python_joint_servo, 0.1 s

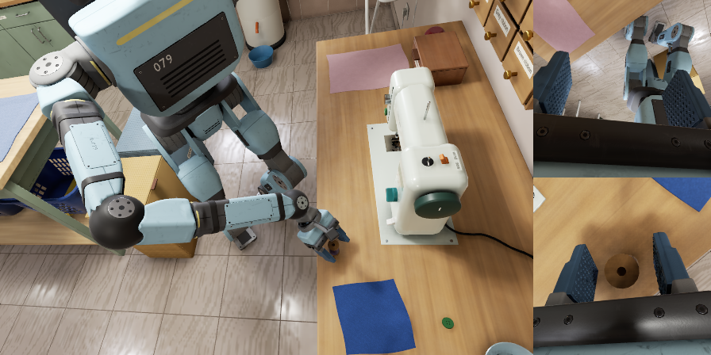R joints 81 13 -123 84 -151 49 100, 668 -28 40, 66 12 -74, 19 -98 0, 58. L joints -17 133 39 110 133 -89 41, 466 334 585, 0 0 -100, 0 -100 0, 94. Torso joints 361. Camera 898 -230 858, -54 22 -81, 63 75 -22
right.servo_j([1.410, 0.221, -2.141, 1.467, -2.638, 0.860, 1.751])
right.gripper.move(0.058)
left.servo_j([-0.305, 2.318, 0.685, 1.915, 2.320, -1.549, 0.712])
left.gripper.move(0.094)
torso.move(0.361)

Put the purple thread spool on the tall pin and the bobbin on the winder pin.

right.servo_j([1.398, 0.215, -2.148, 1.451, -2.649, 0.851, 1.761])
left.servo_j([-0.304, 2.318, 0.685, 1.916, 2.320, -1.549, 0.712])
